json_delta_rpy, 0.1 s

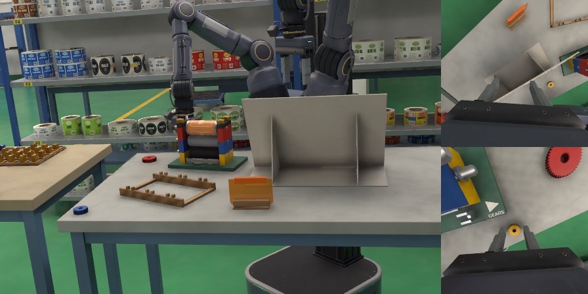R 430 -202 26, 0 0 -100, 28 -96 0, 38. L 427 373 323, 0 0 -100, -1 -100 0, 66. Base. Camera 1567 1494 565, -58 -77 -26, -78 62 -8

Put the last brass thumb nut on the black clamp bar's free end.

{"right": {"position": {"x": -0.2, "y": -0.7, "z": -1.0}}}
